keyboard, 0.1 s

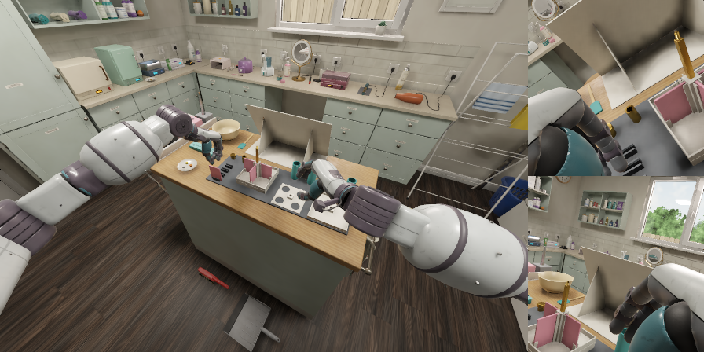R 125 446 438, -37 83 43, 7 -43 90, 50, tips 22 23 153, 30 93 155, 6 94 154. L -214 511 659, 0 100 -1, -44 -1 -90, 11, tips 21 -42 153, 30 -74 155, 6 -73 154. Base. Head 0 43. Camera 648, 0 68 73, 100 0 0

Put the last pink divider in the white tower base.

L> f5 x1
